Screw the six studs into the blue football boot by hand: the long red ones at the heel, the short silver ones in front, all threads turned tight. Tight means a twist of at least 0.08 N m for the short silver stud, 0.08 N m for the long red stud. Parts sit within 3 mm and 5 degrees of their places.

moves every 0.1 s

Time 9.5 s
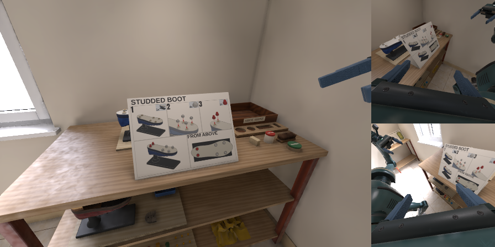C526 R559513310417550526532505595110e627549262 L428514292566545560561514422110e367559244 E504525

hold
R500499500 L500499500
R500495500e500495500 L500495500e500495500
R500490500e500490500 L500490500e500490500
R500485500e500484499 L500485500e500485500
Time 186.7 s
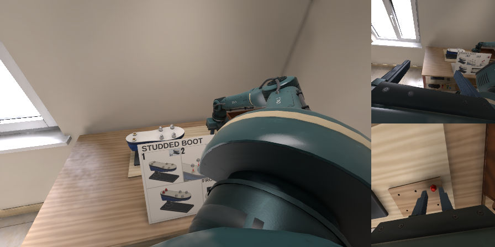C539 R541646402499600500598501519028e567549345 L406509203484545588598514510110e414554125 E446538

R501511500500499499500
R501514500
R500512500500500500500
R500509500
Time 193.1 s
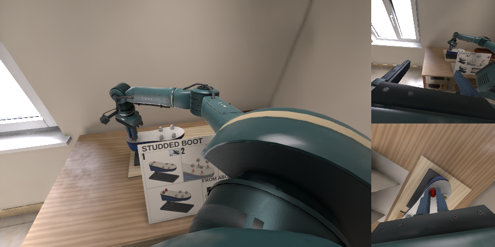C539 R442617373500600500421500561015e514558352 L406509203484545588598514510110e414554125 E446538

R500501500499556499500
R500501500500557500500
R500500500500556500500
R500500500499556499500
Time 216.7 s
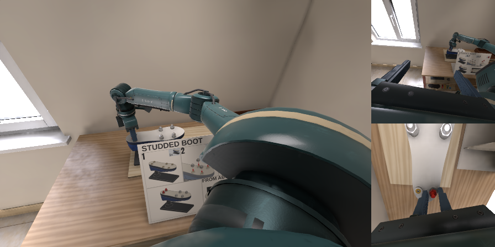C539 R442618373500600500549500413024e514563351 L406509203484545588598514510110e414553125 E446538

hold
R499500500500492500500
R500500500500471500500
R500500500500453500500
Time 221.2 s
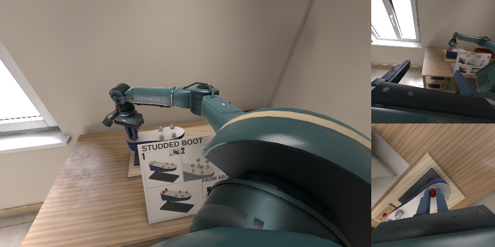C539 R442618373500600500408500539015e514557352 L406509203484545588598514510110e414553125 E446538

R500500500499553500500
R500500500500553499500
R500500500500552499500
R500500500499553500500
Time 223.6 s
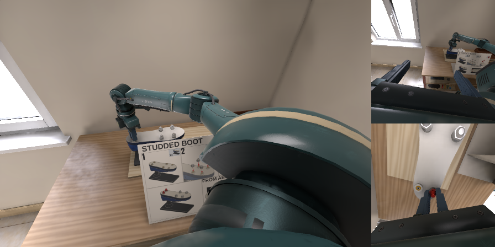C539 R442618373500600500564500424015e514563351 L406509203484545588598514510110e414554125 E446538

R500500500500501500513
hold
hold
hold
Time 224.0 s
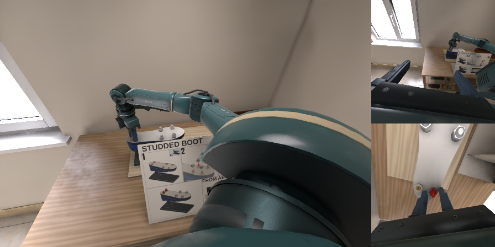C539 R442618373500600500564500423028e514563351 L406509203484545588598514510110e414554125 E446538

R500499500
R501489500500499500500
R503476500500497500500
R519476502500492500500
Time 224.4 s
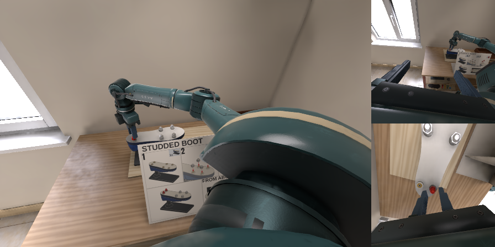C539 R443612373500600500566501425028e515561351 L406509203484545588598514510110e415554125 E446538

R539485505500488500500
R551495507500485500500
R554498507500484500500
R554500506500484500500
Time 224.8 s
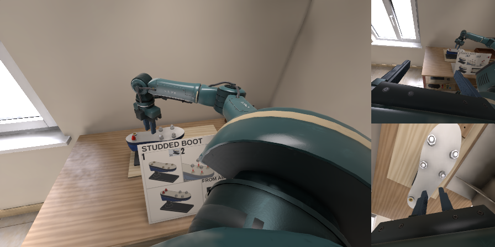C539 R464609375500600500581501442028e534558353 L406509203484545588598514510110e414554125 E446538

R554500506500485500500
R554500506500485499500
R553500506500484499500
R553500507500484500500
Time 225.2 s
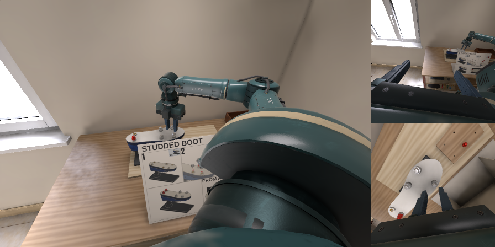C539 R488610378500600501593500462028e555552350 L406509203484545588598514510110e414554125 E446538

R555500507500485500500
R554500506500485500500
R553500506500484500500
R553502507500484499500
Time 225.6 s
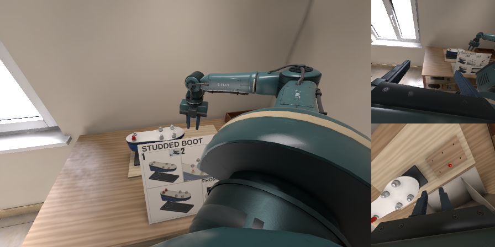C539 R511610381500600500599500484028e572541342 L406509203484545588598514510110e414554125 E446538

R553505507500485499500
R547518506500485500500e519486484
R538531505500484500500e510494491
R523543503500484500500
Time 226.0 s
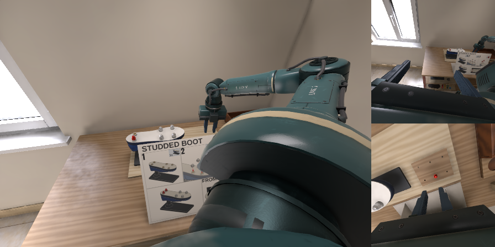C539 R530619383500600500600500508028e580534336 L406509203484545588598514510110e414554125 E446538

R511551502500485500500
R503552501500490500500
R501549500
R500539500501499500500
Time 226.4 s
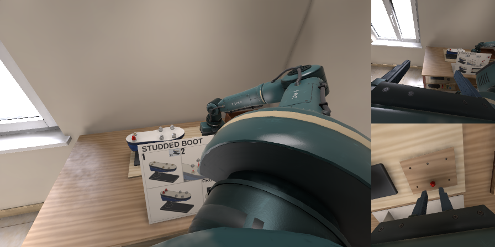C539 R531641383500600499598500520028e575540340 L406509203484545588598514510110e414554125 E446538

R500528500
R499514500
R499505500
hold
hold
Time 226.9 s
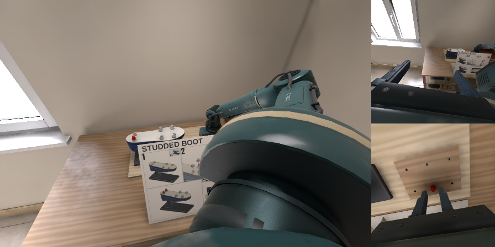C539 R531646383500600500598500520028e572543342 L406509203484545588598514510110e414554125 E446538

hold
R500505500
R500511500
R500514500
R500512500
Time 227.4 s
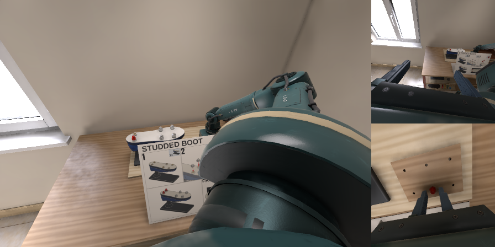C539 R531650383500600500598500520028e571545343 L406509203484545588598514510110e414554125 E446538

R500509500
R500505500
R499503500
hold
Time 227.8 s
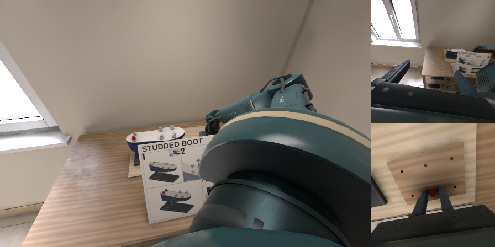C539 R531653383500600500598500520028e570547344 L406509203484545588598514510110e414554125 E446538

R500500500
hold
R500500500500500499472
R500500500
R500500500500500500500
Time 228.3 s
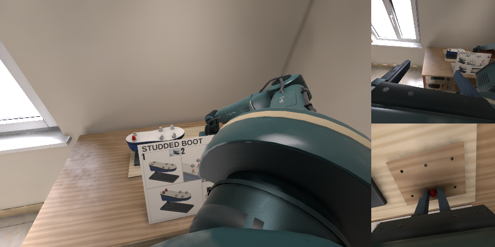C539 R531653383501600500598499520017e570547344 L406509203484545588598514510110e414554125 E446538

hold
R500500500
hold
hold
R500488500
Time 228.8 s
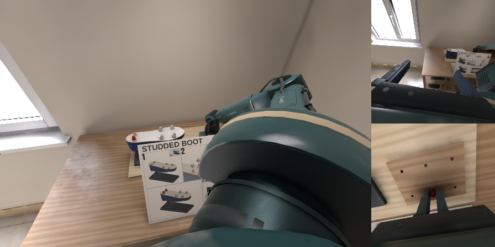C539 R531653383500600500598500520015e570547344 L406509203484545588598514510110e414554125 E446538

R500475500
R500461500
R500452499500498500500
R501446499500487500500
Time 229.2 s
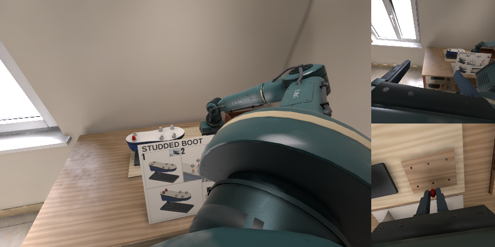C539 R531635383500600501597500523015e575539340 L406509203484545588598514510110e414554125 E446538

R499445500499475500500
R492446500499464500500
R483451499500458500500e505497495
R468463499500456500500e494510506
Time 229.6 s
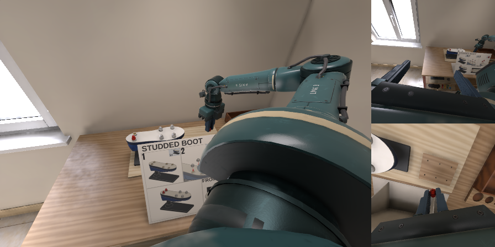C539 R526612383500600501571500570015e580533336 L406509203484545588598514510110e414554125 E446538

R455477500500456499500
R446491500500456499500
R444498500500455500500
R445501499500456500500
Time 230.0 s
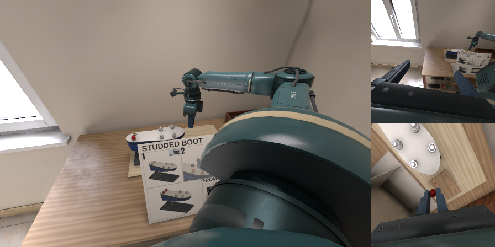C539 R503608383500600500513500599015e570543344 L406509203484545588598514510110e414553125 E446538

R444500499500456500500
R443500500500456500500
R443500500500456501500e453518514
R444501499501456501500e450512512
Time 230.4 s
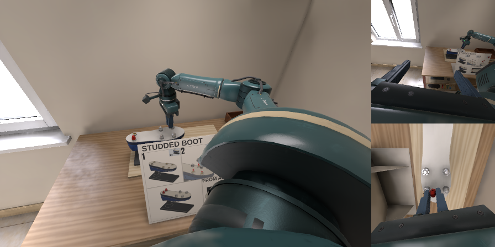C539 R479608383500600500449500586015e550553351 L406509203484545588598514510110e414554125 E446538

R444500499501456501500
R445500499500456500500
R444501499500455500500
R446501499501457501500
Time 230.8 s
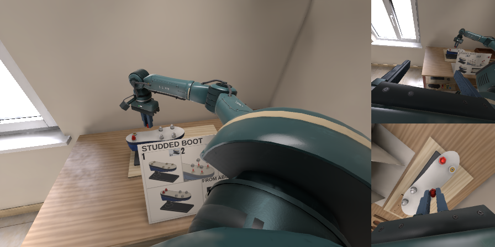C539 R455608382501600499407501537015e527557354 L406509203484545588598514511110e414554125 E446538

R450500499501461501500
R461500500501469501500
R474500500500479501500
R488500501500490501500
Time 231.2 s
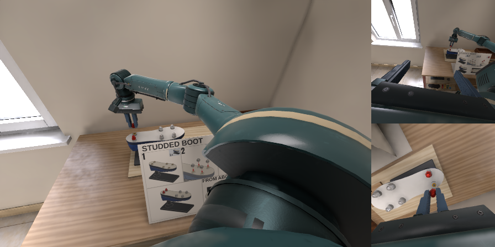C539 R440608382500600500400500498015e509556351 L406509203484545588598514511110e415554125 E446538

hold
R500500500
R500500500500500500500
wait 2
R500508499
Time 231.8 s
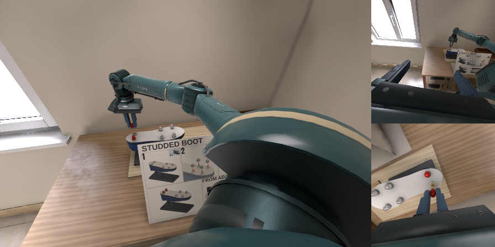C539 R440608382500600500400500497015e508556351 L406509203484545588598514510110e414554125 E446538

R500515498
R500517499
R500515500
R500511500
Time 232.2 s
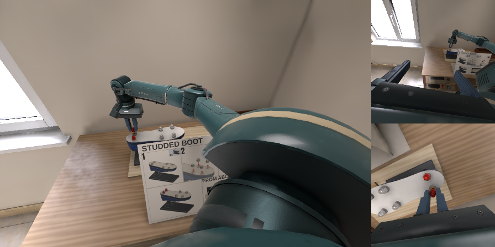C539 R440615382500600500400500497015e508558350 L406509203484545588598514510110e414554125 E446538

R500507500
R501505500
R501504500
R500502500
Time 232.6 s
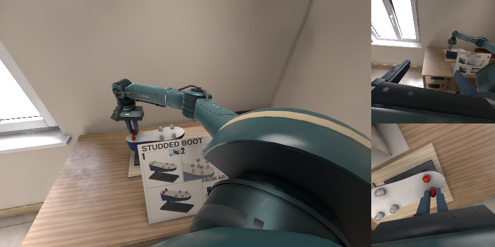C539 R440617382500600500400500497015e508559350 L406509203484545588598514510110e414554125 E446538

hold
hold
R500501500500523500500
R500501500500547499500
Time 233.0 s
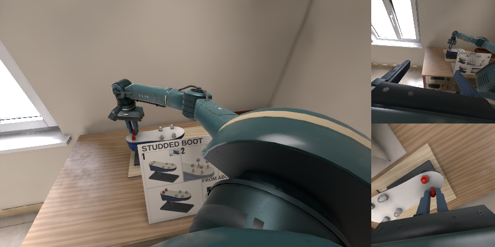C539 R440617382500600500402500520015e508560350 L406509203484545588598514510110e414554125 E446538

R500501500500556499500
R500501500499556500500
R500501500499556500500
R500500500499556499500
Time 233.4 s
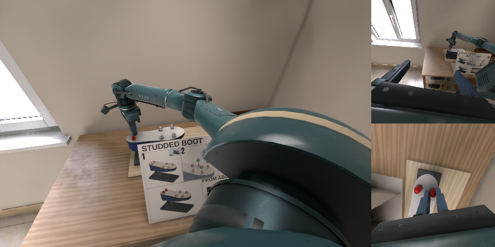C539 R440617382500600500449499586015e508561350 L406509203484545588598514510110e414554125 E446538

R500500500499556499500
R500500500499556499500
R500500500500556499500
R500500500499557499500
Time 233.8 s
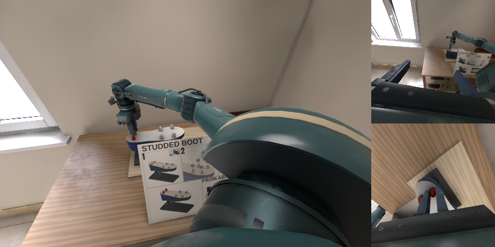C539 R440617382500600500530500595015e508562349 L406509203484545588598514510110e414554125 E446538

R500500500499557499500
R500500500500556499500
R500499500500555499500
R500499500500556499500
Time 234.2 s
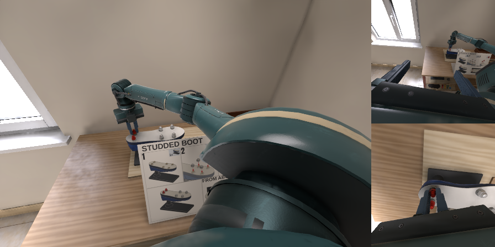C539 R440617382501600500591500542015e507563349 L406509203484545588598514510110e414554125 E446538

R500499500500557499500e499506497
R500499500500556499500
R500499500499556499500
R500499500499556499500
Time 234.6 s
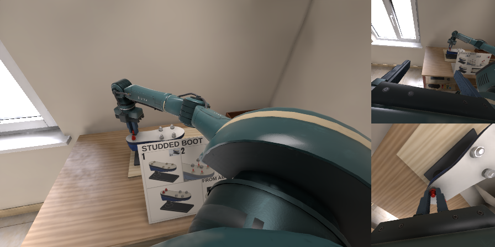C539 R440617382500600500596500471015e506565348 L406509203484545588598514510110e414554125 E446538

R501499500500557499500
R501499500500557499500
R501498500500557499500
R501498500500553499500
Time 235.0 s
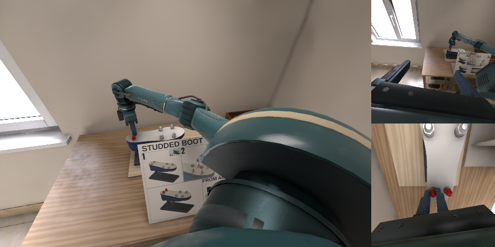C539 R440617382500600500542500409015e506567347 L406509203484545588598514510110e415554125 E446538

R500498500499533499500
R500498500500512500500
R501498500500502500500
hold
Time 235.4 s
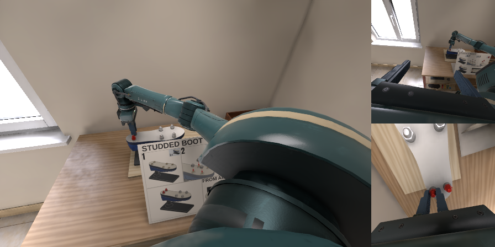C539 R440617382500600500513500401015e506568347 L406509203484545588598514510110e415554125 E446538

R500500500
hold
hold
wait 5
R500500500500500500510
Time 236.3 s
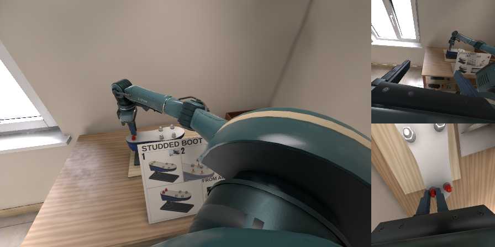C539 R440617382500600500514500401015e506568347 L406509203484545588598514510110e414554125 E446538

hold
hold
hold
hold
R500500500500486500500
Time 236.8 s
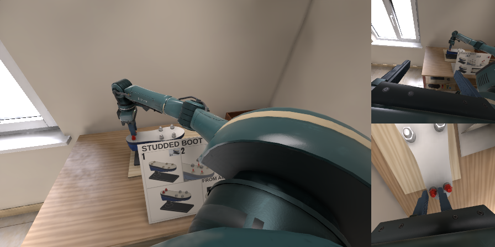C539 R440617382500600500514500401025e506568347 L406509203484545588598514510110e414554125 E446538

R500499500500464501500
R500498500500451501500
R500499500501447501500
R500500500501446501500
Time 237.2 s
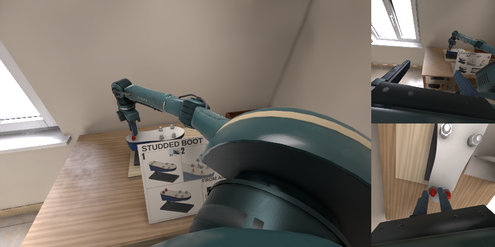C539 R440617382500600500570500429025e507566348 L406509203484545588598514510110e414554125 E446538

R501500500500446500500
R500500500500445500500
R500500500501445501500
R500500500501447501500
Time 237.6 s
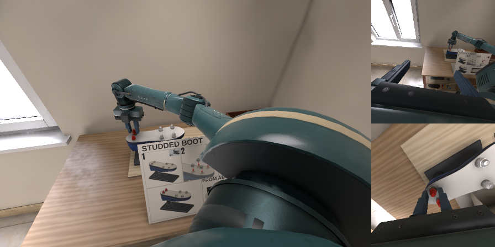C539 R440617382500600500600500501025e507564349 L406509203484545588598514510110e414554125 E446538

R500500500500446500500
R500500500500446500500
R500500500501446501500
R500500500500446501500
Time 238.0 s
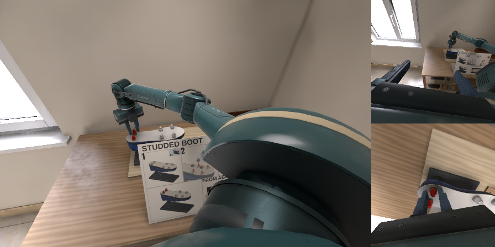C539 R440617382500600500568500573025e508562349 L406509203484545588598514510110e414554125 E446538

R500500500500446501500
R499500500500446501500
R500500500501446501500
R500500500501446500500
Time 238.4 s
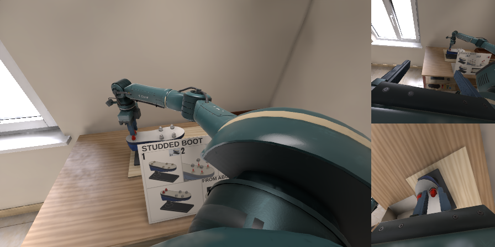C539 R440617382500600500505500600025e508561350 L406509203484545588598514510110e414554125 E446538

R500500500500447500500
R499500500500446501500
R500500500500446501500
R500500500501446500500
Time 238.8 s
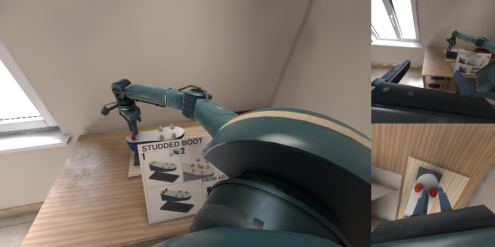C539 R440617382500600500424500565025e508559350 L406509203484545588598514510110e414554125 E446538

R500500500501447500500
R500500500500446501500
R500500500500446501500
R500500500500445500500
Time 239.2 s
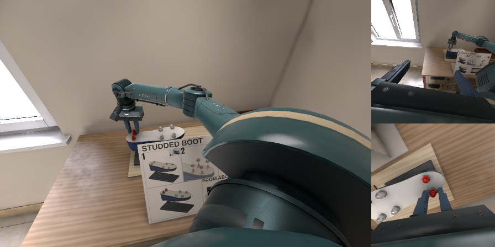C539 R440617382499600500400499491025e508558351 L406509203484545588598514510110e414554125 E446538

R500500500501446500500
R500500500501460500500
R500500500500481500500
R500500500
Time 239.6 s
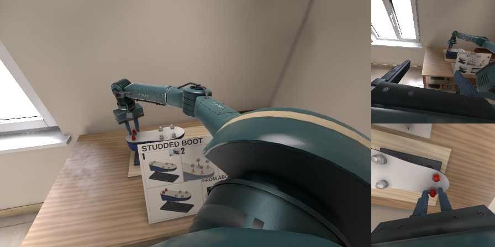C539 R440617382500600500421500439025e508557351 L406509203484545588598514510110e414554125 E446538

hold
R500500500500500500486
hold
hold
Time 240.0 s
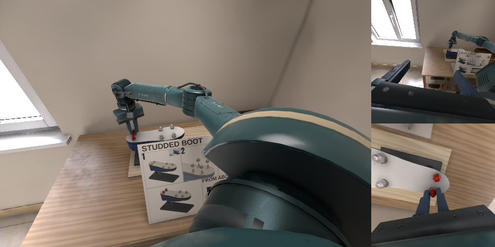C539 R440617382500600500421500438016e508557351 L406509203484545588598514510110e414554125 E446538

hold
hold
R500500500500515500494
R500500500500538500500
R500500500499551500500
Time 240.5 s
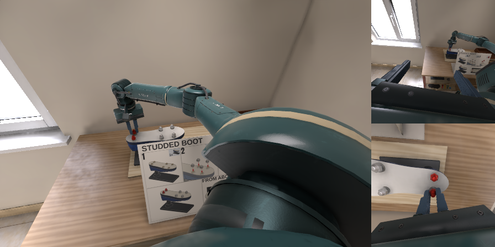C539 R440617382500600500408500461015e508558351 L406509203484545588598514510110e414554125 E446538

R500500500499555500500
R500500500500556499500
R500500500500557499500
R500500500499556500500e499505499
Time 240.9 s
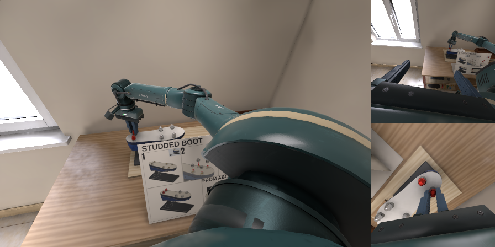C539 R440617382500600501409500541015e508559350 L406509203484545588598514510110e414554125 E446538

R500500500499557500500
R500500500499556500500
R500501500500556499500
R500501500500557499500
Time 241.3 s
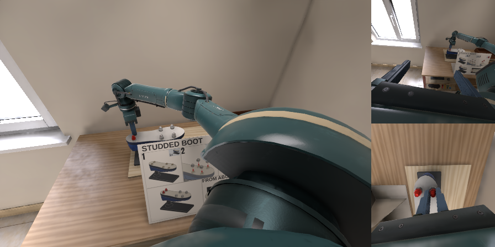C539 R440617382500600500470500595015e508560350 L406509203484545588598514510110e414554125 E446538

R500501500499557499500
R500501500499556500500
R500501500499556500500
R500501499500556499500
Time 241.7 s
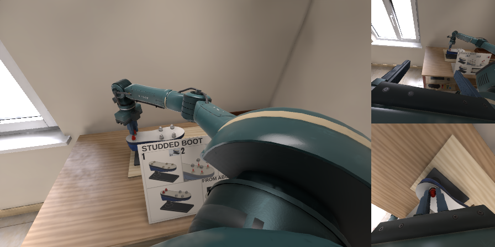C539 R440617382500600500551500586015e508562350 L406509203484545588598514510110e414554125 E446538

R500501499499556499500e499507497
R500501499499556499500
R501501499499556499500
R500501499499556499500
